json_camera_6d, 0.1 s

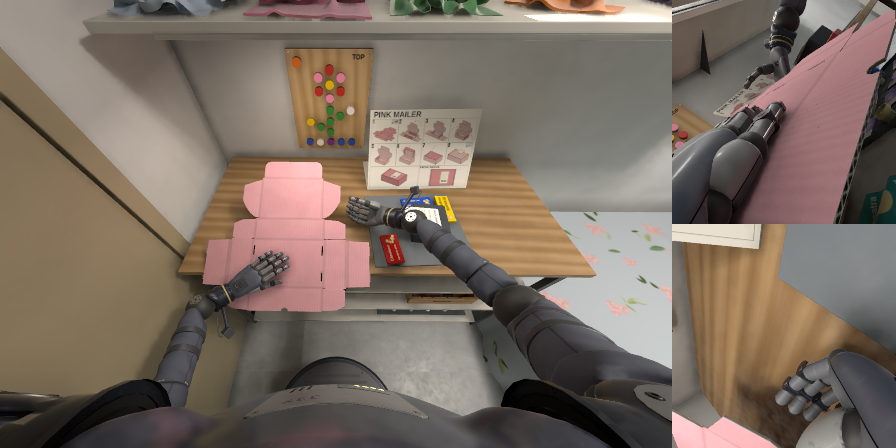R 56 -76 773, -92 -38 7, 1 17 98, 46, tips 15 16 124, 21 78 125, 4 78 125, -12 78 121, -27 80 109. L -221 181 774, 41 -3 91, -72 60 35, 30, tips 55 -104 75, 27 -144 96, 4 -154 101, -18 -146 96, -40 -123 83. Base. Head 0 53. Camera 1449, 0 -61 -79
{"right": {"position": [0.056, -0.076, 0.773], "rotation": [0.390, -0.907, 0.157, 0.006, 0.173, 0.985], "gripper": 0.046, "thumb": [0.015, 0.016, 0.124], "index": [0.021, 0.078, 0.125], "middle": [0.004, 0.078, 0.125], "ring": [-0.012, 0.078, 0.121], "little": [-0.027, 0.080, 0.109]}, "left": {"position": [-0.221, 0.181, 0.774], "rotation": [0.557, 0.800, -0.223, -0.720, 0.599, 0.349], "gripper": 0.030, "thumb": [0.055, -0.104, 0.075], "index": [0.027, -0.144, 0.096], "middle": [0.004, -0.154, 0.101], "ring": [-0.018, -0.146, 0.096], "little": [-0.040, -0.123, 0.083]}, "base": [0.000, 0.000, 0.000], "head": [0.000, 0.919]}

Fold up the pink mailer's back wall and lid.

{"right": {"position": [0.021, -0.085, 0.778], "rotation": [0.390, -0.907, 0.159, 0.007, 0.175, 0.985], "gripper": 0.046, "thumb": [0.015, 0.016, 0.124], "index": [0.021, 0.078, 0.125], "middle": [0.004, 0.078, 0.125], "ring": [-0.012, 0.078, 0.121], "little": [-0.027, 0.080, 0.109]}, "left": {"position": [-0.222, 0.182, 0.779], "rotation": [0.555, 0.801, -0.226, -0.725, 0.598, 0.341], "gripper": 0.029, "thumb": [0.055, -0.104, 0.076], "index": [0.027, -0.143, 0.097], "middle": [0.006, -0.152, 0.104], "ring": [-0.017, -0.143, 0.098], "little": [-0.040, -0.122, 0.085]}, "base": [0.000, 0.000, 0.000], "head": [0.001, 0.919]}
